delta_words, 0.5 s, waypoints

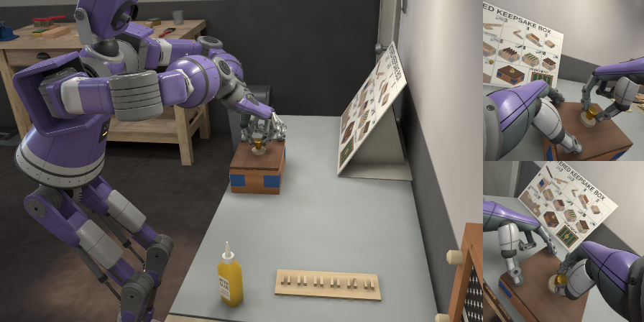R 13 529 1140, -1 100 0, 100 1 9, 18, tips 14 30 124, 25 62 126, 6 63 125, -10 40 60. L 24 553 1206, -9 61 -79, -98 7 17, 88, tips 19 4 125, 23 -99 126, 9 -99 125, -10 -41 65. Base. Camera 1507, -3 46 89, 100 6 0

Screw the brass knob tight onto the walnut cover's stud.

R right 1 down 1 cw 63 close 14t502517494i498490497m499493497r500502496 L down 5 away 1 tipaway 1 tipleft 1 open 1t496502500i500500500m497500501r500500500 B500500500
